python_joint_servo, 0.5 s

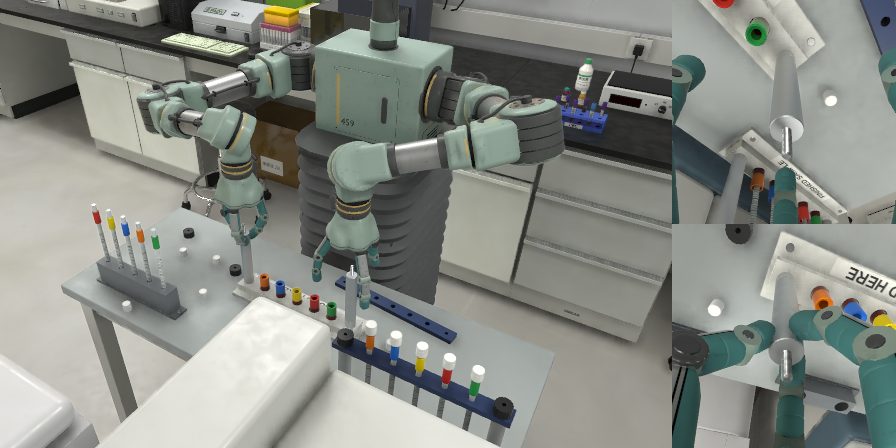R joints 86 25 -79 106 -135 124 136, 469 -82 149, 1 0 -100, 16 99 0, 14, tips 0 -14 145, 17 2 145, -8 11 145. L joints 111 37 -114 110 -104 88 -147, 469 174 150, 0 0 -100, -98 17 0, 119, tips 0 73 150, 55 -32 152, -57 -31 152. Torso joints 336. Base. Camera 1181 557 831, -71 -42 -57, -51 86 1
right.servo_j([1.498, 0.444, -1.380, 1.847, -2.356, 2.159, 2.369])
right.gripper.move(0.014)
right.move_thumb(0.000, -0.014, 0.145)
right.move_index(0.017, 0.002, 0.145)
right.move_middle(-0.008, 0.011, 0.145)
left.servo_j([1.936, 0.637, -1.993, 1.920, -1.816, 1.535, -2.571])
left.gripper.move(0.119)
left.move_thumb(0.000, 0.073, 0.150)
left.move_index(0.055, -0.032, 0.152)
left.move_middle(-0.057, -0.031, 0.152)
torso.move(0.336)
base.move(0.000, 0.000, 0.000)

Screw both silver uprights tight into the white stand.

right.servo_j([1.500, 0.443, -1.376, 1.852, -2.353, 2.165, 2.378])
right.gripper.move(0.048)
right.move_thumb(0.004, 0.024, 0.114)
right.move_index(-0.036, -0.008, 0.090)
right.move_middle(0.024, -0.029, 0.094)
left.servo_j([1.936, 0.638, -1.992, 1.923, -1.817, 1.536, -2.568])
left.gripper.move(0.142)
left.move_thumb(0.000, 0.084, 0.147)
left.move_index(0.071, -0.041, 0.146)
left.move_middle(-0.071, -0.041, 0.146)
